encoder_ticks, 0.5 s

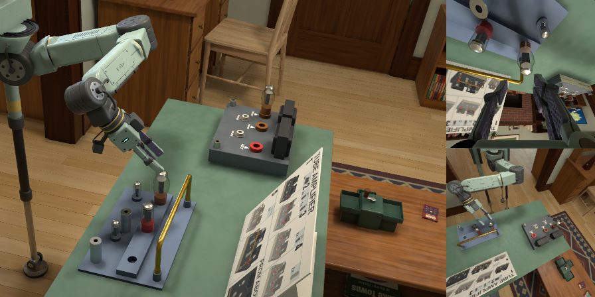R joints -17 110 86 108 106 108 64, 720 -220 170, 57 32 -76, -49 87 0, 50. Torso joints 618. Base. Camera 1063 -1277 960, -14 82 -55, 97 24 11
1858,3294,3024,3281,3252,3276,2772,50,618,0,0,2048

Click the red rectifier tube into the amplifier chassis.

2067,3293,3118,3138,3227,3280,2687,50,618,0,0,2048
